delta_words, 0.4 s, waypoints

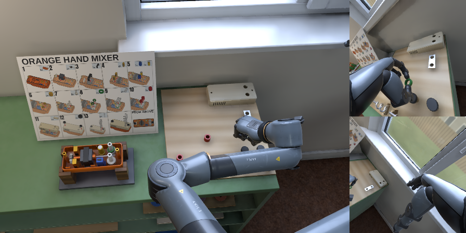R 522 606 580, 0 100 0, -40 0 92, 96, tips 17 -13 122, 29 106 123, 6 107 125, -18 107 121. L 269 936 517, 0 100 2, 70 1 -71, 6, tips 18 -30 107, 25 -62 108, 6 -44 67, -13 -42 59. Camera 1011, 3 84 53, 100 -4 0

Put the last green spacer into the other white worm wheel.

R right 0t500500500i500500500 L left 23 up 30 near 21 tipnear 1 ccw 18 tipright 1 close 6t501494498i500505498m500499498r500500498
